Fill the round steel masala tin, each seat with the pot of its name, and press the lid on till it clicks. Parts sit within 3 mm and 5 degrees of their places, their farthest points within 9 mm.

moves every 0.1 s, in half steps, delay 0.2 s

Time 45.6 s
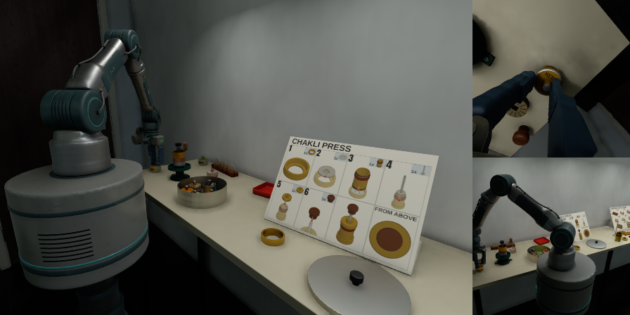C514 R387597579500600500411500545029e384458519

R499498497
hold
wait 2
R499482497
R500462494
R502432484
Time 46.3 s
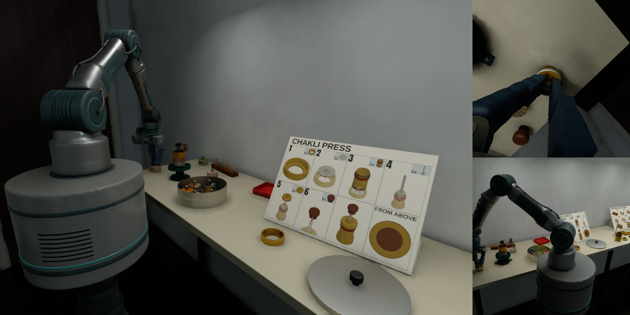C514 R387597579499600500411499545012e384458519

R507412468
R512412446498502499500
R519428428498504499500
R528454412498506499500
R535474402498506499500
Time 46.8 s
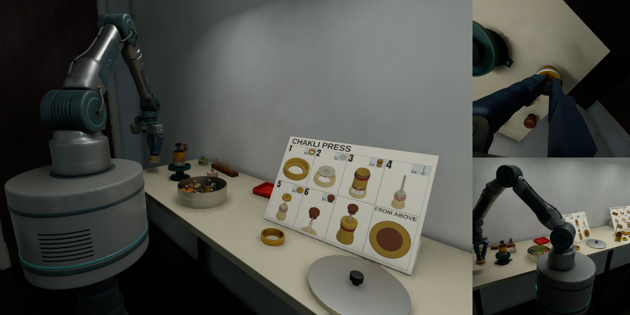C514 R388580572500600501411500545012e385445508

R540488400498506499500
R544490399500506500500
R550492402500506500500
R554492403498506499500
R560494408
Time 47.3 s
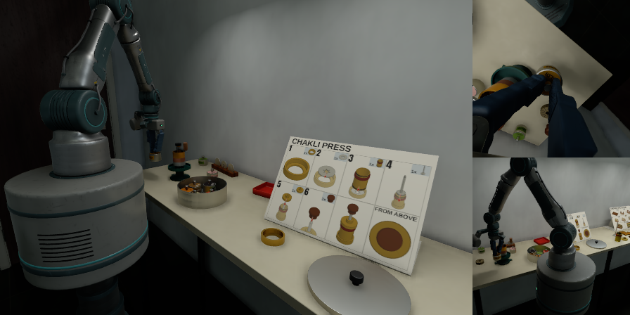C514 R398574547500600501413499550012e389432491

R565496412498504499500
R568498416498506499500
R573498418499506497500
R577500424499506497500
R580502427498506499500
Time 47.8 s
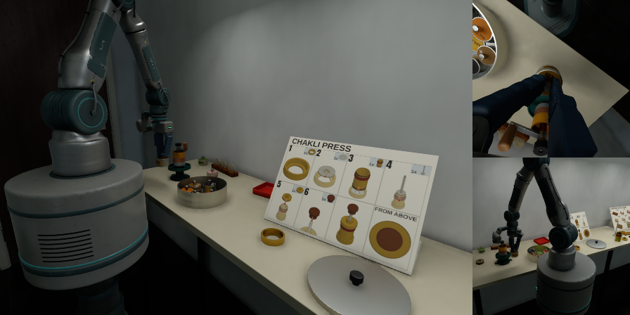C514 R415573523499600501416499554012e398426478

R584504433498506499500
R589504438499506497500
R594504442499506497500
R594506446499506497500
R589514453
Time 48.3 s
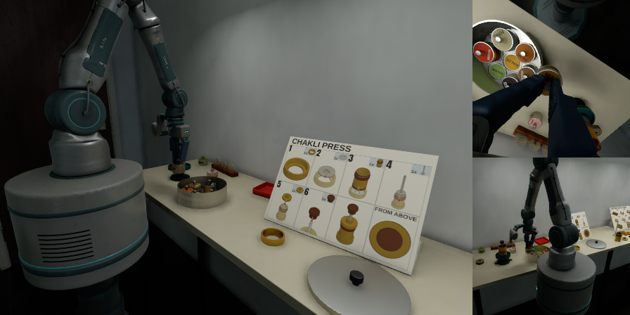C514 R438574504499600501419499559012e409425470

R581518462499504497500
R558518475
R535514484
R516506494
hold
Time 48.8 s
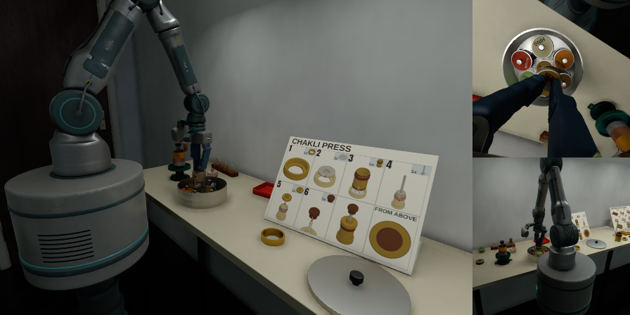C514 R459578493499600501421499562012e423430466

R499498497500502500500
R499498497
R499500497
R499516497
R499536497
